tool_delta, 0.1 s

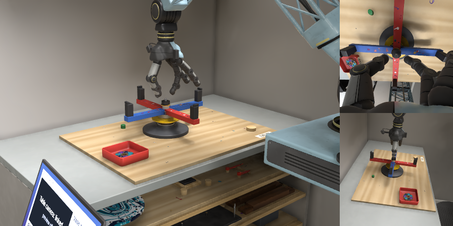R -14 391 1556, 0 100 -1, 79 1 62, 40, tips 0 -33 176, 30 125 156, 0 31 178, -30 124 157. Camera 559, 0 29 96, 100 0 0

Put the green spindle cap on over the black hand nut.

R500500500500500500511t500491503i500499500m500508503r500500501
